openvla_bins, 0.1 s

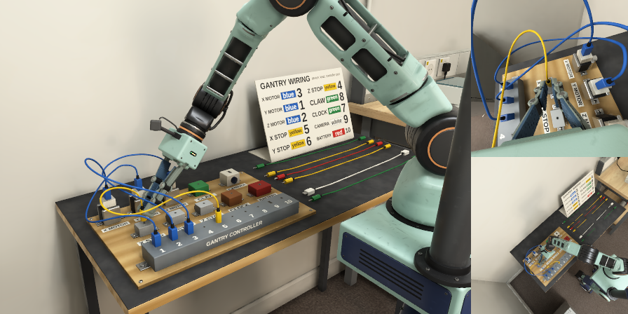R -197 111 918, -50 87 -7, -59 -28 76, 13. Base. Camera 514, -1 -93 -37

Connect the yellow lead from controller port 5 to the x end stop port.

128 131 129 128 128 128 12 128 128 128
